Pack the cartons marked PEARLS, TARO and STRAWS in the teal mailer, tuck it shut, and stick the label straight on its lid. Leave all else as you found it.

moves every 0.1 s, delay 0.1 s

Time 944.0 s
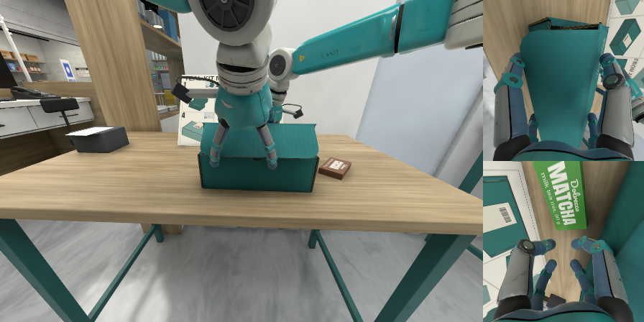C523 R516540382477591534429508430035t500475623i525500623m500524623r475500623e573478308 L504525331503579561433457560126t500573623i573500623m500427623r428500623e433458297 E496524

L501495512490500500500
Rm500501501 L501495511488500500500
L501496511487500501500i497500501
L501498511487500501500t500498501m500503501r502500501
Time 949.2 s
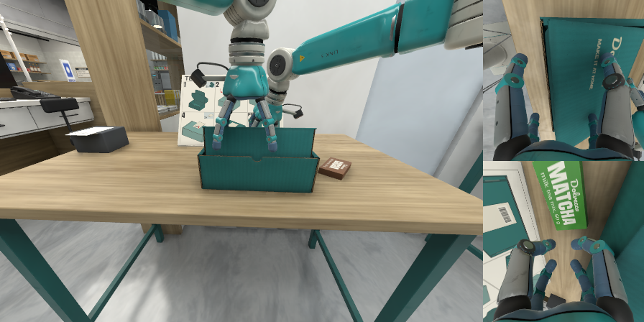C523 R516540382477591534429508430036t500475623i524500623m500525623r475500623e573478308 L504525337500600507434495575126t500573623i572500623m500427623r426500623e441465297 E496524

L500506496490500501500
L500507497491500500500
L500507497493500500500r502500501
L500506497494500501500
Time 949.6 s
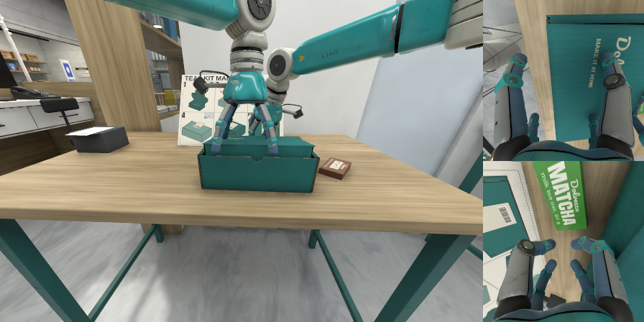C523 R516540382477591534429508430036t500475623i524500623m500525623r475500623e573478308 L504528336500600494434505575126t500574623i573500623m500427623r426500622e445468297 E496524

L500506498495501501500r503500501
L500505499t500498501r503500502
L500503499499500500500r504500502
L500502499
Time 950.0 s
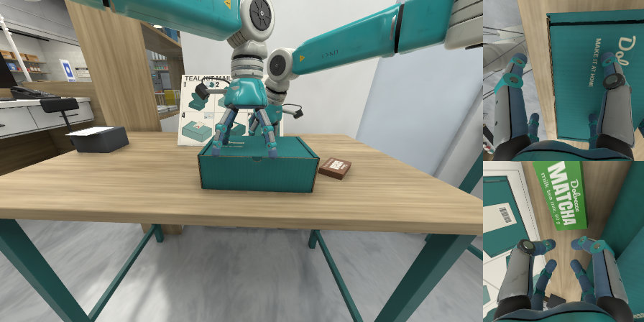C523 R516540382477591534429508430036t500475623i524500623m500525623r475500623e573478308 L504531335499599488434508575126t500574623i573500623m500427623r426500623e448471297 E496524

Lt500498501
L500501499t500497501r504500502
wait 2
L500500499r504500501
L500495499r505500501
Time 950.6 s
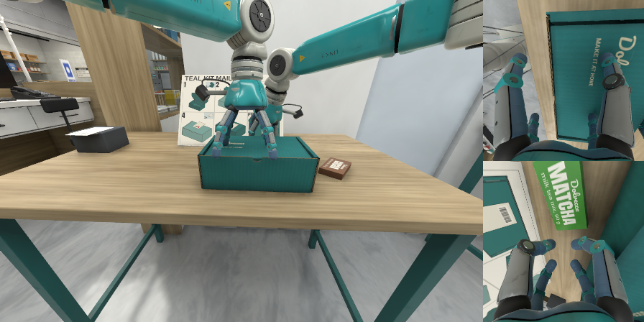C523 R516540382477591534429508430036t500475623i524500623m500525623r475500623e573478308 L504531335499599489434508575126t500573623i573500623m500427623r427500623e448471297 E496524

L500489499
L500481499r502500500
L499475499t500501499r497500499
L500477499
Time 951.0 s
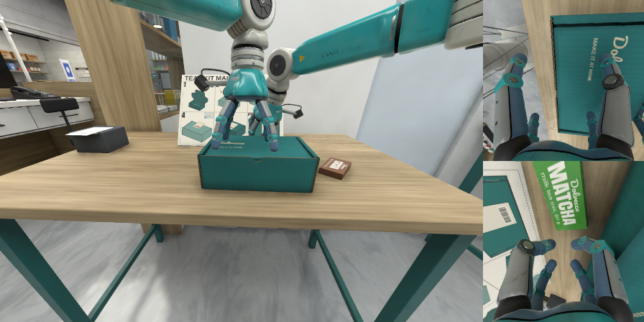C523 R516540382477591534429508430036t500475623i524500623m500525623r475500623e573478308 L504524335499599488434508575126t500571624i573500623m500427623r430500624e448467297 E496524

L500482499
L500489499t500501500
hold
Lr499500500
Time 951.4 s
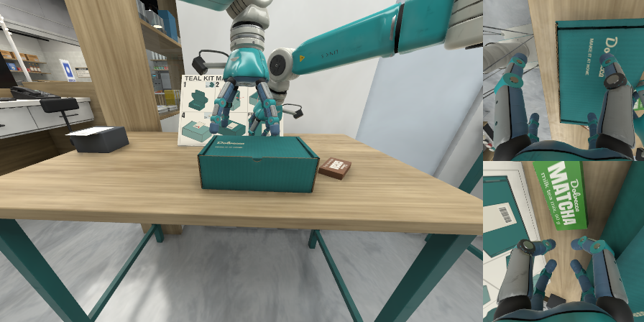C523 R516540382477591534429508430036t500475623i524500623m500525623r475500623e573478308 L504519335499599488434508575126t500573623i573500623m500427623r428500623e448465296 E496524

hold
R500498499t500504500i497500500m500496500r504500500 L499497499t500495500i495500500m500504500r504500500
R500495501i496500500m500495500r505500500 L494487500t500488500i487500500m500512500r512500500
R500489503t500504500 L486475501t500488500i488500500m500511500
R500480503t500504499i494500498m500494498r507500498 L468472502t500490500i489500500m500510500r510500500
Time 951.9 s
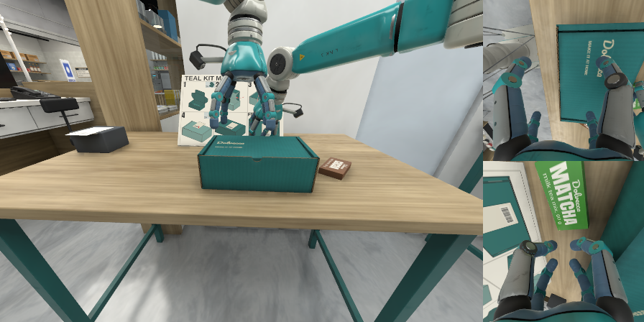C524 R516538382477591534429508430029t500479623i522500623m500522623r478500623e573478308 L502516335499599488434508575116t500564623i564500623m500435624r436500624e447464296 E496524

R500471502t500512495i483500493m500483492r518500492 L452476504501501500500t500494500i488500500m500510500r510500500
R500466501t500503499i496500499m500495498r505500498 L445484505506509500500t500495500i488500500m500511500r511500500
R502465498t500497501i504500502m500504502r495500502 L447491504512517499500t500495500i488500500m500510500r510500500
R513466489495500503500t500494503i508500504 L446495504515521500500t500494500i488500500m500510500r511500500
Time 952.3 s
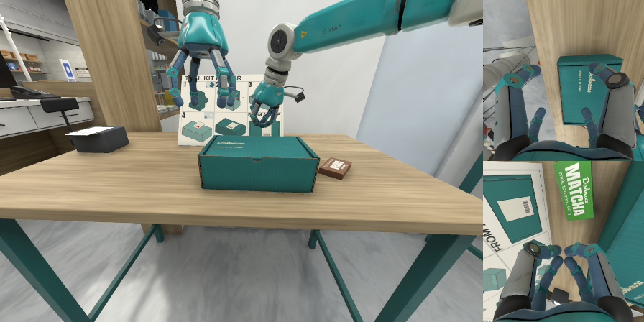C524 R516525383477591534429508430016t500484621i514500621m500514620r487500620e573470308 L479507338499600498445501583092t500555623i548500623m500449624r449500624e422457295 E496524

R525469480490500505500m500506503 L444497505516522501500t500493500i488500500m500511500r511500500
R536476473489500505500 L442500506517521503500t500492500i488500500m500511500r511500500
R540482468490500505500 L441502507516521504500t500492500i488500500m500512500r512500500
R542489466490500504500 L440504507515520505500t500492500i488500500m500512500r512500500
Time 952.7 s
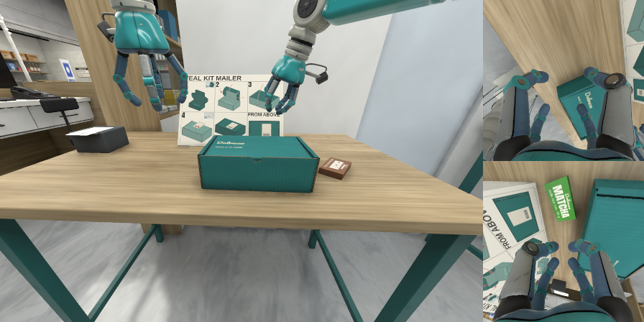C524 R530514372470593521429493430025t500480623i519500623m500519623r481500623e592465305 L453508342499597523475477594071t500545623i535500623m500461624r462500624e396456286 E496524

R541495467490500504500 L441505507516519506500t500489500i487500500m500513500r513500500e452503467
R532503475490500504500 L441507508516519507500t500488500i494500500m500513500r513500500e457503465
R520508484491500504500 L441508509515518508500t500488499i494500499m500507499r507500499
R509506493494500502500 L441510510515517510500t500487499m500506499r506500499
